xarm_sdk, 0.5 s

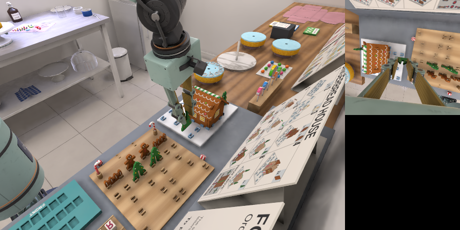R 555 -554 1046, 18 1 -98, -98 -1 -18, 31. Base. Camera 178 -880 1494, 52 53 -67, 67 -74 -6
arm.set_servo_cartesian([554.7, -553.9, 1046.4, -169.7, 0.2, -89.5])
arm.set_gripper_position(148)
base.move(0.0, 0.0, 0.0)

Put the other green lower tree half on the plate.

arm.set_servo_cartesian([593.2, -555.7, 998.3, -167.7, -0.2, -89.1])
arm.set_gripper_position(140)
base.move(0.2, 0.0, 0.0)
